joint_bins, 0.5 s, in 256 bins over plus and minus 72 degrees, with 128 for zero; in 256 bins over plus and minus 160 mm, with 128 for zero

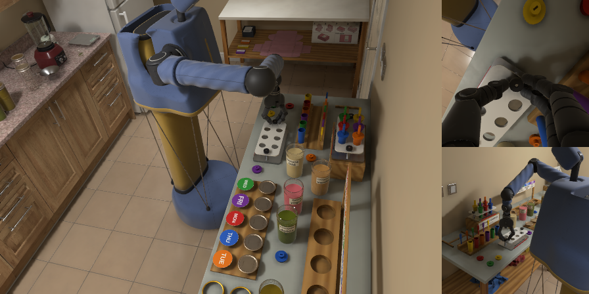R joints 102 10 -111 125 -69 -1 157, 505 76 86, -1 0 -100, 71 71 -1, 22, tips 0 -23 177, 15 22 178, -15 21 178. Torso joints 698. Base. Camera 1188 -1380 1397, -44 59 -68, 86 50 -11

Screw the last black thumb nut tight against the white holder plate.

132 126 123 128 134 129 42 47 128 126 128 128 130 128 128 129 128 127 128 128 128
